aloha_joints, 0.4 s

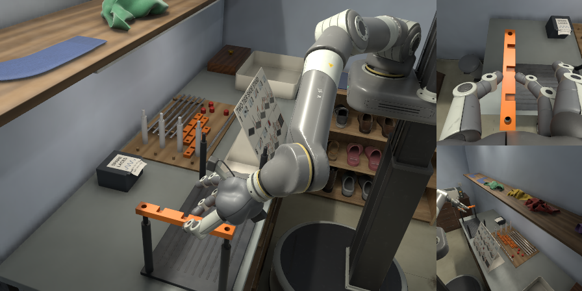R joints -60 74 36 50 120 -88 44, 459 702 242, 71 -3 -70, -4 -100 0, 23, tips 0 -25 175, 30 95 176, 0 22 178, -30 94 176. Torso joints 913. Base. Camera 262 1267 820, 22 -81 -54, -95 -30 5
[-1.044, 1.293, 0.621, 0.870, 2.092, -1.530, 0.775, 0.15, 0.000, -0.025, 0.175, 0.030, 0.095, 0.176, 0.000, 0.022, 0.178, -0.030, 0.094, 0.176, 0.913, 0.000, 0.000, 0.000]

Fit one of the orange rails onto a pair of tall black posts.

[-1.050, 1.307, 0.610, 0.869, 2.079, -1.522, 0.789, 0.05, 0.000, -0.019, 0.173, 0.030, 0.094, 0.177, 0.000, 0.012, 0.175, -0.030, 0.094, 0.176, 0.913, 0.000, 0.000, 0.000]
